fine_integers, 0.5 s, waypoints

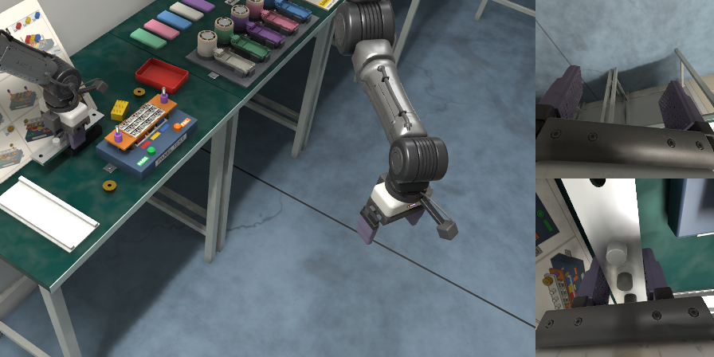R -78 -328 51, 0 0 -100, 86 51 0, 40. L 512 105 212, 0 0 -100, 0 -100 0, 94. Base. Camera 906 -474 1022, -53 39 -75, 48 87 12
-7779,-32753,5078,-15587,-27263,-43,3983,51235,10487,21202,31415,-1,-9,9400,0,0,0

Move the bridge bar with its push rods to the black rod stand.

-7769,-32734,4122,-15604,-27275,-54,2782,51235,10481,21204,31414,-1,-8,9400,3,1,0
